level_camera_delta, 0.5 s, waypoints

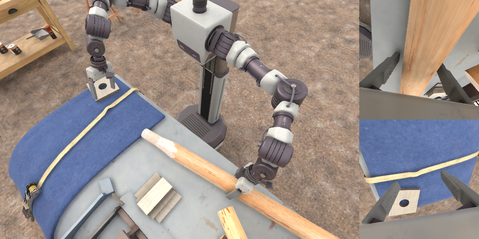R -412 701 601, -16 95 -27, -48 -31 -82, 104. L 181 847 169, -32 94 -11, -53 -28 -80, 91. Camera 875, -5 85 52, 100 6 0

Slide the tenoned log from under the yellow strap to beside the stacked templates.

R499500500499500498500 L500500500500500500464
